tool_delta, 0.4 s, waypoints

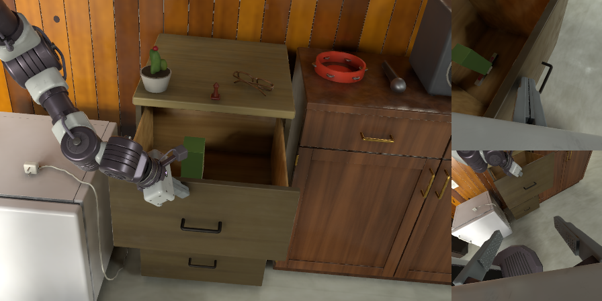R -219 649 412, 32 49 81, 93 2 -37, 104. L -33 745 863, 57 72 41, 22 35 -91, 0. Camera 930, 4 58 81, 100 -8 0

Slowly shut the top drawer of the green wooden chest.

R500499501500500500500 L499476511500499500501
